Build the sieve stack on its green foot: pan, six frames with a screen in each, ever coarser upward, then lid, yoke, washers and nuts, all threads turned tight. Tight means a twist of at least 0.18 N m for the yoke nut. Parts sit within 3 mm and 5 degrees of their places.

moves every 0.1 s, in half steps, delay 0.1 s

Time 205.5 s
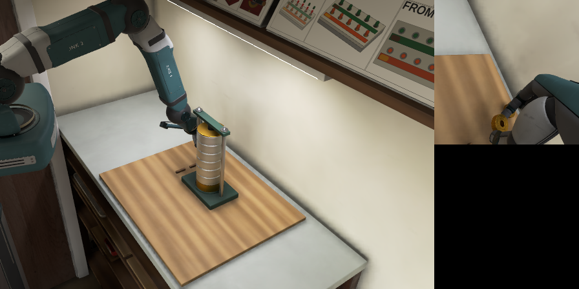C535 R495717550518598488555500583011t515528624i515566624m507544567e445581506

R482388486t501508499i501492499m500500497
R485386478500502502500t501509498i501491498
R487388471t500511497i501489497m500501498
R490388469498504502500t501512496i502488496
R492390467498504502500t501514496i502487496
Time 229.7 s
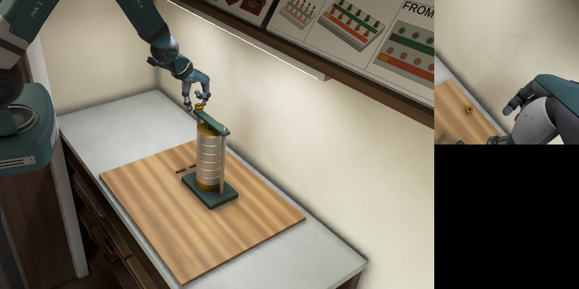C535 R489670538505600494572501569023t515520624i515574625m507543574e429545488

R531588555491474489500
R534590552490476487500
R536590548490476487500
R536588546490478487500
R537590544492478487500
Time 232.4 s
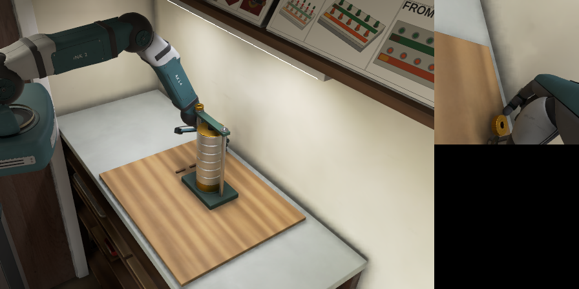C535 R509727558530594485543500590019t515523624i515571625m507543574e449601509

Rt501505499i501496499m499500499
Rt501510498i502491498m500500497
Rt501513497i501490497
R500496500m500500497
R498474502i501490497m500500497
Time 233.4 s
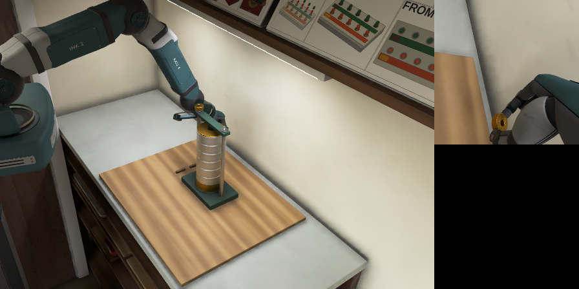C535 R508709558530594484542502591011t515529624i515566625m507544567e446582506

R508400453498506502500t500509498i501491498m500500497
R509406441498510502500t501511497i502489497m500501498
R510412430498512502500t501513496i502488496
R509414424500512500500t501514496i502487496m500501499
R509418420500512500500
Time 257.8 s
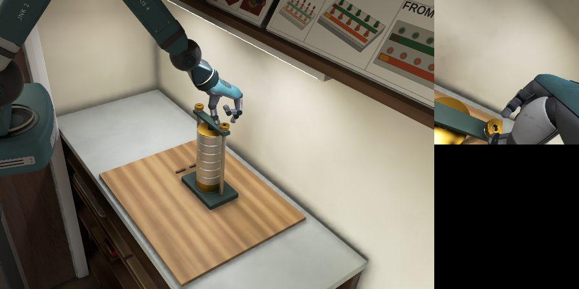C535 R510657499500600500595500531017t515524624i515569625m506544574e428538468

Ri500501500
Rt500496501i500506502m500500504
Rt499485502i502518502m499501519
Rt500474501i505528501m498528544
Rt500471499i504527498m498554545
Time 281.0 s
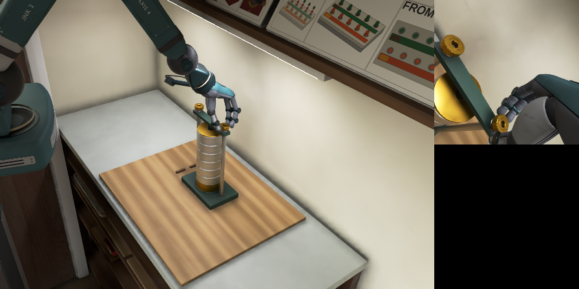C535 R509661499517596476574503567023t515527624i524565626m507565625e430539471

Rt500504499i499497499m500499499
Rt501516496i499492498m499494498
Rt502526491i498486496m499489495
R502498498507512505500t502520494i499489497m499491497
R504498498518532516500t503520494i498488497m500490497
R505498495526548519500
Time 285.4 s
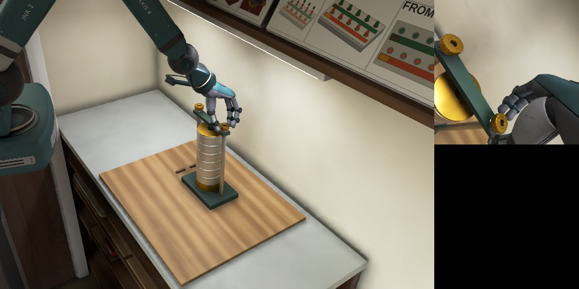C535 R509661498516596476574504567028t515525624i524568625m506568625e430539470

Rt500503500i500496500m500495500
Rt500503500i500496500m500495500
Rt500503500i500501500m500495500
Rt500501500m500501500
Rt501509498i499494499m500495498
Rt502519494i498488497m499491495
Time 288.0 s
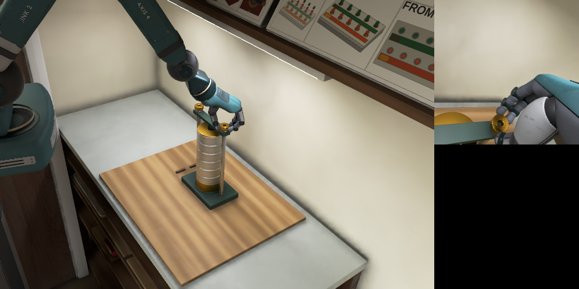C535 R509661498497597524600504497022t508529623i524567625m507565625e431539468

Rt505494501i500504500
Rt504497501i499501500m500502501
hold
hold
R500488500t501500500
R498472502500498500500
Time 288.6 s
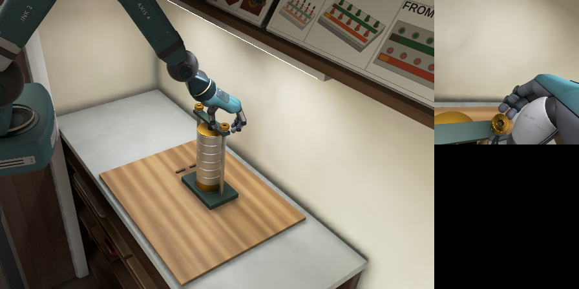C535 R509661498497597523600504497036t514521625i524573626m506572626e430539468

R491462509496492498500
R485464522492482497500
R480474533488474497500
R478484537486470498500
R476490539485468496500
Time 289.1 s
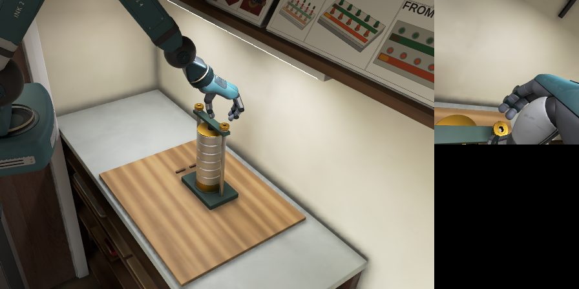C535 R506653502496599516599502512036t515521624i524573626m506572626e424535468

R474492539485468494500
R472494538485468496500
R474496539485468496500
R474498539485468496500
R474500539487468493500
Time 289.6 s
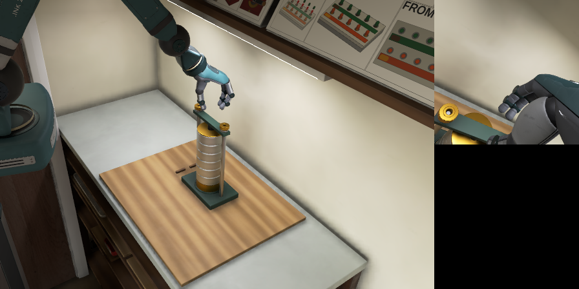C535 R499651512498600501591501540036t515521624i524573626m506572626e420534471

R474502537487470493500
R474504537487470493500
R474506537487468493500
R474512537487470493500
R478518531489476495500
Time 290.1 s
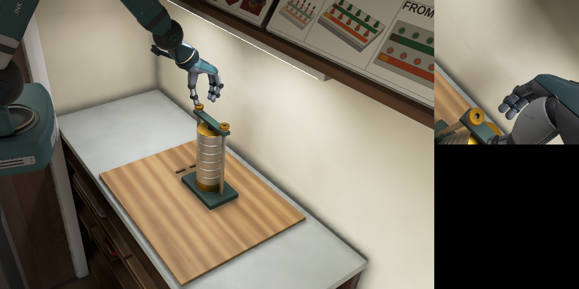C535 R493652521506599489576503565036t515521624i524573626m506572626e419534475

R483524524494482497500
R490520513496490498500
R495510507
R498502502500498500500
hold
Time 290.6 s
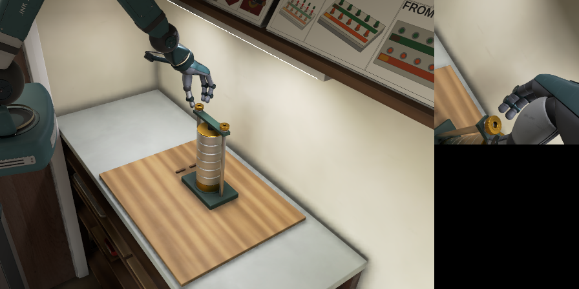C535 R490657525510598485568504573036t515521624i524573626m506572626e420536478

hold
R498502502497490494500t500503499i500498499m500498499
R498502502492482487500t501508499i500496500m500496499
R496502500492478485500t500503500i500499500m500498500
R496502500490478485500t501506499i500497500m500497499
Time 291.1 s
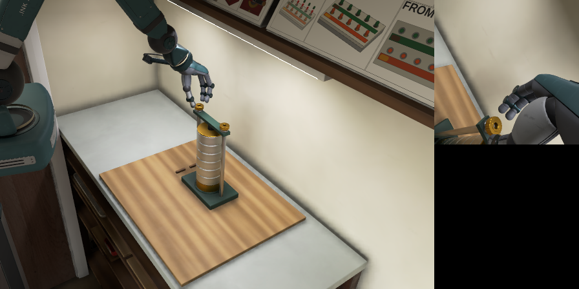C535 R490657525517597483561503579029t515526624i524570625m506570625e420536478

R498502500490478485500t500497500i500501500m500501500
R498504500490478485500
R496512500
R498518500498496498500t500498501
R500518500
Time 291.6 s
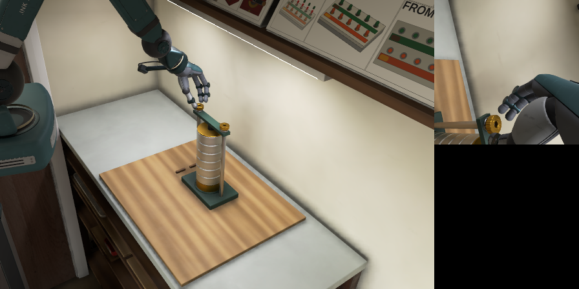C535 R490659525531593480548503588031t515524624i524571625m506570625e421536479

R502514502
R500508500
hold
hold
hold
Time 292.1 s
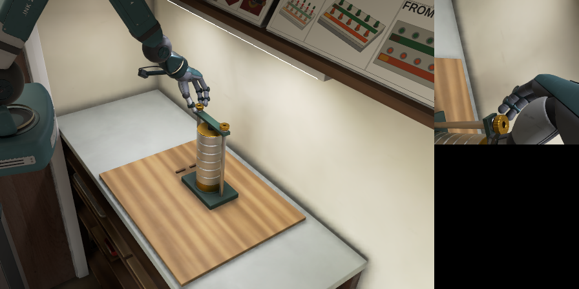C535 R490661525531593480548503588032t515523625i524571625m506570625e422537480

Rt500506500i500495500m500496500
hold
Rt500506500i500495500m500496500
Rt500505500i500495500m500496500
Rt500500499i500495500m500496501
Ri500500499m500496501
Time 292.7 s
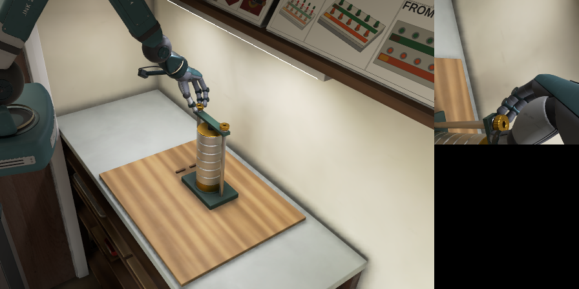C535 R490661525531593480548503588022t515527625i524565626m506565626e422537480

Rt501513496i499495498m500496498
Rt502525492i498490496m500492495
Rt503529490i498487496m499490494
Rt502523493i499489497m499491496
R502498500505512507500t503522493
R506496499515532520500t503525491i498487496m500490495
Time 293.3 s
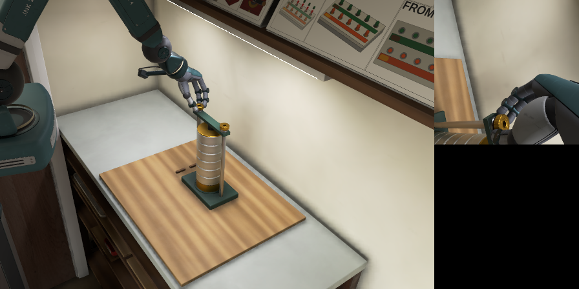C535 R490661525528594480551503586019t515530624i524565625m506564625e422537480

R508496499521546528500t503527490i497486496m500488495
R508496499523550527500t504530488i497485495m500487494
R508498497525552525500
R505498495527552523500i498486495
R505498495528552519500
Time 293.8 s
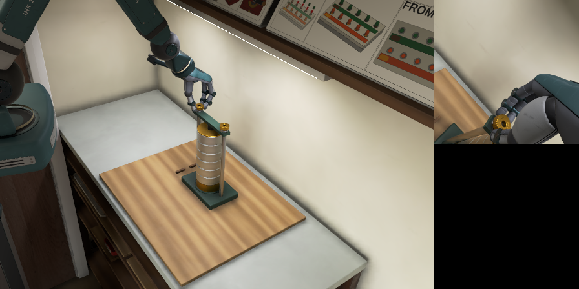C535 R490661525499600496583503556018t515530624i524563625m506563624e423538479

R503500494530552517500
R503500494532552512500
R501500494535552510500
R501498494529540507500t504528489i498488496m500490496
Rt504531487i498487495m500488495
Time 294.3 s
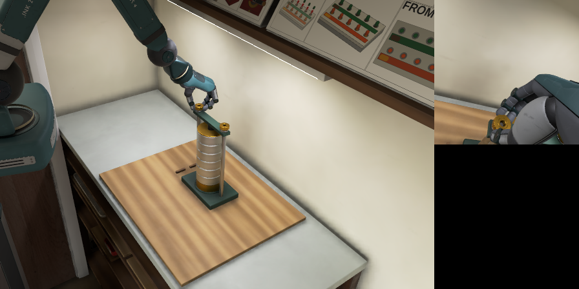C535 R490661524492596527599503516018t515530624i524563625m506563624e424537477

Rt504528489i498488496m500490496
Rt503524492i498490497m499492498
R502498500500502500500t504527490i498489496m499490497
Rt504530488i497487495m499489496
R500498500500500500500t504531487m500488495
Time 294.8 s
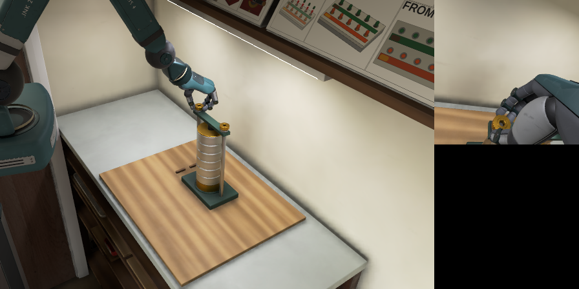C535 R490661524493596528599503514018t515530624i524563625m506563624e424537477

R500498500498496500500t502516495i499493498m500494498
R500498502492488497500t499500500i501500500m500500501
R500498504481474494500t500498500i501502500m500503500
R501500506469458492500t499496500i500504500m500505500
R499500508462442486500t500493499i500507500m500508500
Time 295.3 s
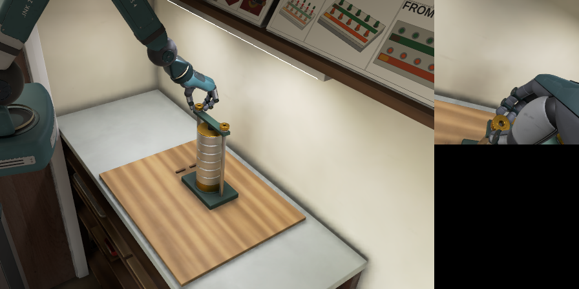C535 R490661524492599514595503532023t515527625i525565625m506566624e424538478

R495500511457430479500i499506500m500505501
R493500509458424471500t500496500
R491500505461422462500t500499500m501500501
R491500505470438467500t500501500
R494502503486470484500
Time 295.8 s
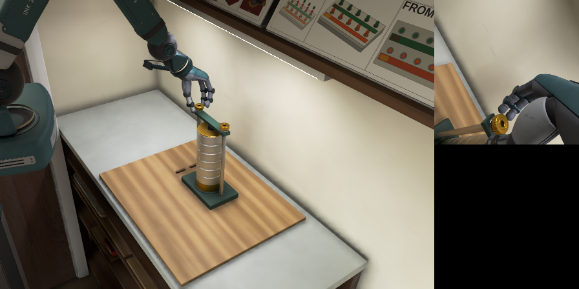C535 R490661525522596482557503582034t515522624i524571625m506571625e422537479

hold
hold
hold
Rt500504500i500495500m500495500
hold
Rt500504500i500495500m500494500
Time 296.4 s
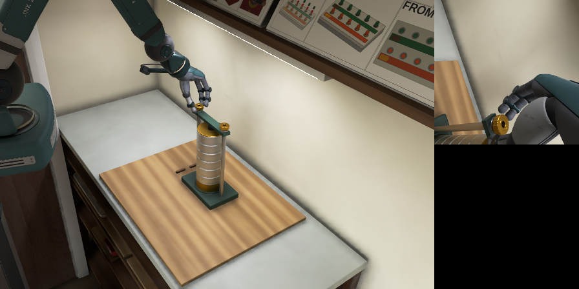C535 R490661525524595481555503584029t515524624i524569625m507568626e422537480

Rt500503500i500495500m500494500
Rt500503500i500495500m500494500
Rt500499500i500495500m500500499
Rt500510497i499496498m499494497
Rt502522494i498491497m499489495
Rt502526491i498489495m499487494
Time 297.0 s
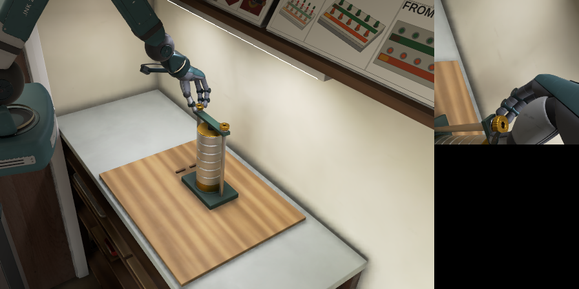C535 R490661525524595481555503584019t516529624i523564625m506563625e422537480

Rt502520494i499491497m500490496
R502498500505510505500i499490497m500489496
R504498498512528517500
R506498497517540524500
R505498495521544524500
R503498496522546519500
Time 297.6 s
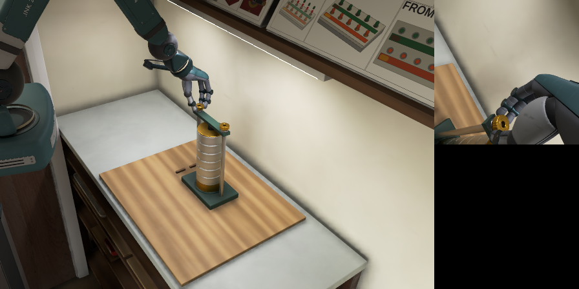C535 R490661525508599487571504571019t515529624i524563625m507563625e423538479

R503498496524546517500
R502498496524544515500t503521493i498490497m499488495
R501500494526544513500t504524491i498489496m499487494
R501500494527544511500t504527490i498487496m499485494
R499500494529544511500t505528489i498487495m499485494
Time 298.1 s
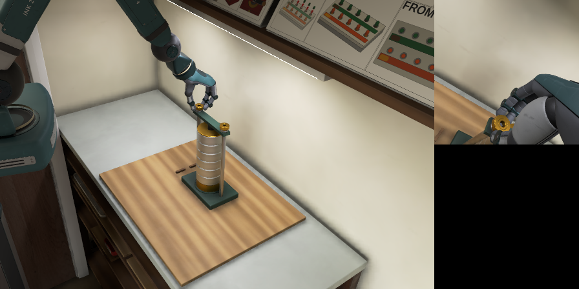C535 R490661524492599511593503536018t515529624i524562625m506562625e424538478

R499500494523534507500
R500500498512516503500t505528489
R498498500
hold
hold
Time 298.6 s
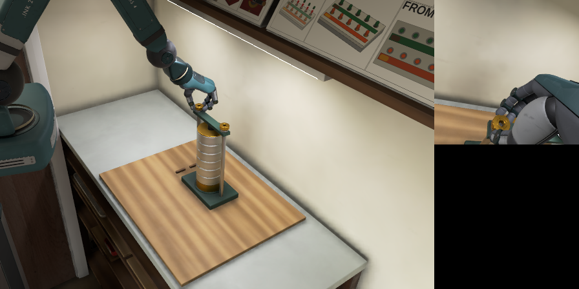C535 R490661524492596525598503518017t515529624i524562625m506562625e424537477

R500498502494494499500t502515496i498493498m500493497
R500498504488484497500t499500500i500499500m500499500
R499498506477468493500t500498500i500502500m500502500
R497500506469452490500t500497500i500504500m500504500
R497500508464440482500t500495500i500507500m500508500
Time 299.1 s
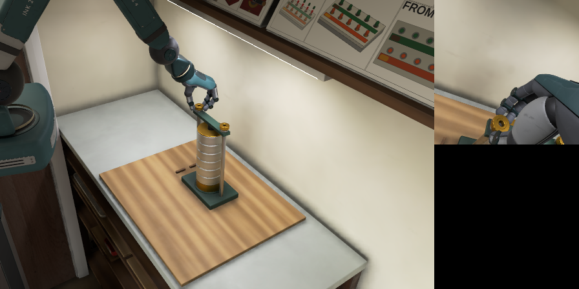C535 R491661524493599508592503539023t515526624i525565625m506564625e424538478

R495500509461432476500t500495500i499507500m500509500
R493500507462428470500t500497500i499504500m500505500
R491500505466432466500
R495500505479456476500m500499500
hold
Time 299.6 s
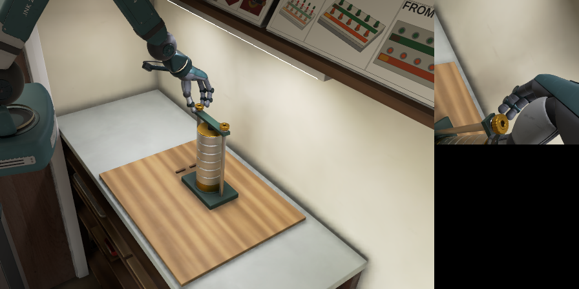C535 R490661525522596481557503582034t515522624i524571625m506571625e422537480

R500500500
hold
Rt500504500i500495500m500495500
R500500500500500500500
Rt500504500i500495500m500495500
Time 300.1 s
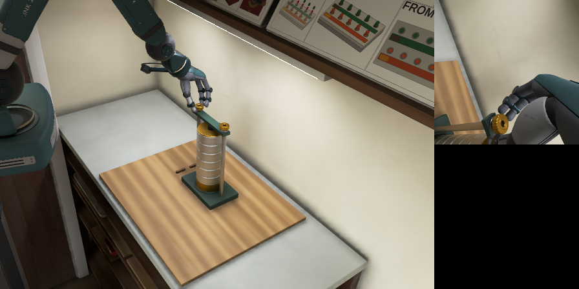C535 R490661525522596481556503583027t515525624i524568625m506567625e422537480

R500500500t500504500i500495500m500495500
Ri500495500m500495500
Rt500504500i501500500m500495500
Rt500505499i500497499m500498499
Rt502517495i499491497m500493496
Rt502521493i498488496m500491495
hold
R500500500502504502500t503522492i498488496m499490496
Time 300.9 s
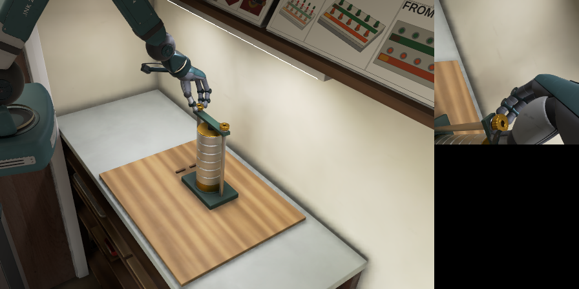C535 R490661525522596481556503583019t515529624i524564625m506562625e422537480

R502498500510522513500t503525491i498486496m499489495
R504498498519540522500t504527489i497485495m499488494
R506498497525550525500
R503498496527554523500t506527489m500489495
R503498496529554521500
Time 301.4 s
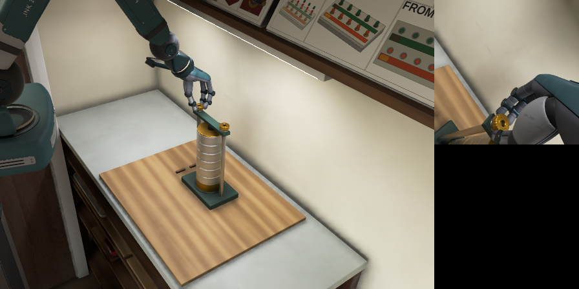C535 R490661524503600492578503563017t513530623i524564625m505561624e423538479

R503498496530552519500
R502500496532552514500
R500500496532548512500
R500500498521530508500
R500500500508512503500
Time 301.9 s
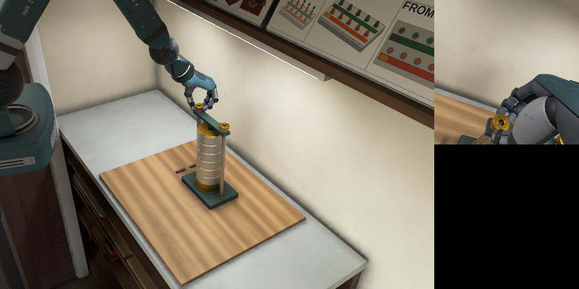C535 R490661524491598520597504524017t514530623i523564625m505561623e424538477

hold
Ri498484494m500491497
Rt505520493i498488496m500493498
R500498504496494498500t501507498i499496499m500498499
R501498506489484495500t500499500i500501500m500501500
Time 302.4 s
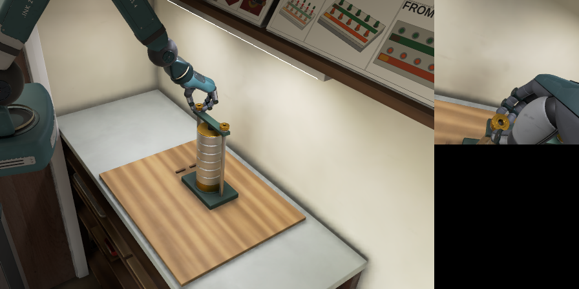C535 R490661524491597521597504523018t514530624i523564625m505561623e424538477

R499500508479468492500t500497500i500503500m500503500
R497500508471454489500t500496500i500505500m500505500
R497498508466442482500t500494500i500506500m501508501
R497498506465434476500t501495501i500504500m501508502
R495500505464432470500t501498501m501504502
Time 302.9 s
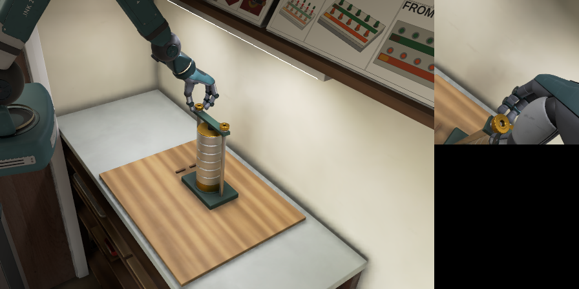C535 R490661524503600492578503562032t514523624i524571626m506569624e423538479

R493502505468436468500
R495500505481458478500
R496500502
hold
R500500500500500500500
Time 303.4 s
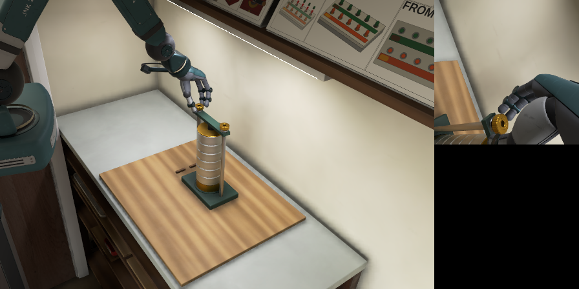C535 R490661525522596481556503583033t515523625i524571625m506570625e422537480

hold
hold
Rt500507500i500495500m500495500
R500500500
Rt500506500i500495500m500494500
Ri500495500m500494500
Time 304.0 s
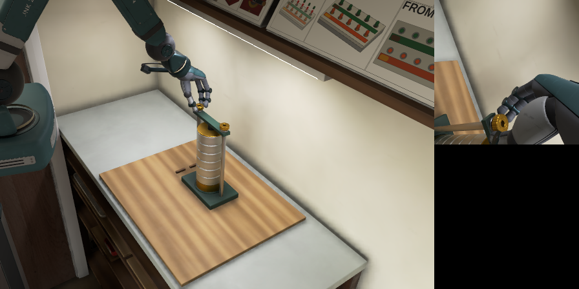C535 R490661525522596481556503583023t515528625i524567626m506566626e422537480

Rt500500499i500499500m500494500
Rt501506498i500497499m500497499
Rt502519494i499492497m500493496
Rt503525492i499489497m499491495
R500500500502504502500t503523493
R502498500510522513500i498490497
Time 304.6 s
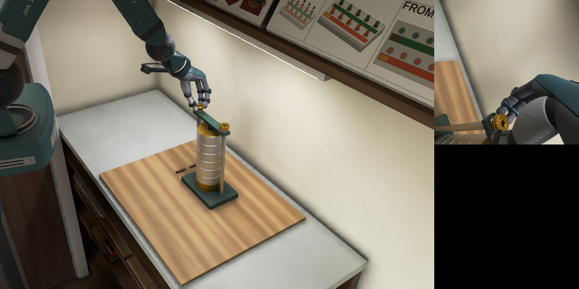C535 R490661525522596481557503582018t515530624i524564625m506563625e422538480

R506498497519542524500t503523492i498489497m500490496
R508498497525552525500t504526490i498488496m500488495
R505498495527552523500t504529488i498486495m500487494
R503500496529552521500t504530488
R503500496530552517500
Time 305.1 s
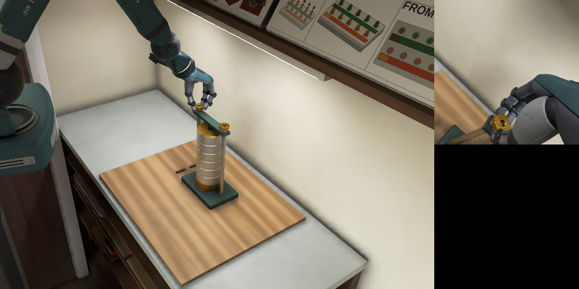C535 R490661524497600500586503551017t514530624i525563625m506563625e424538478

R503500494532552514500
R501500494532548512500
R502500496521530508500
hold
hold
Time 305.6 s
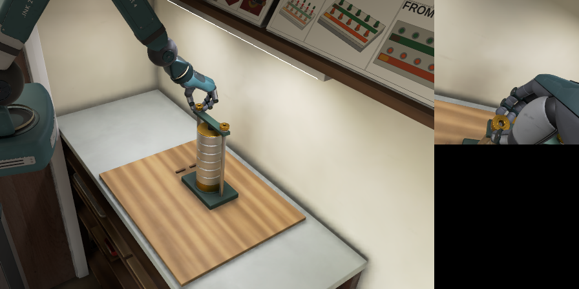C535 R490661524492597522598503522017t513530624i525563625m506563624e424537477

R500500502496494498500t504523492i497490497m499490496
R500500502490484497500t501508498i499497499m500496499
R500500504479470492500t500499500i500501500m500501500
R500500504471456489500t499497500i501503500m501503500
R499500506466442484500t499496500i500505500m500506500
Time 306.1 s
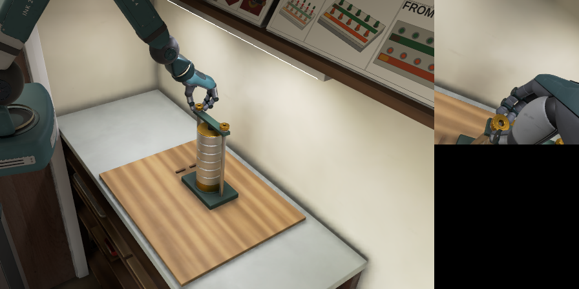C535 R491661524494600506591503541022t514527625i525565625m506564624e424538478

R495500509463434476500t500493500i500507500m500508501
R493500507464432470500t501495500i499505500m500505501
R493500505468436468500t501497500i499502500
R495500505481458478500t501500500
hold
